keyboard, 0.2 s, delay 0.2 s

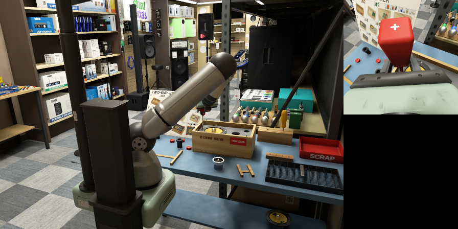R 158 429 1410, -12 58 80, 99 1 15, 42. Base. Camera 655, -1 31 95, 100 4 0

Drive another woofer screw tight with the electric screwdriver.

> x10
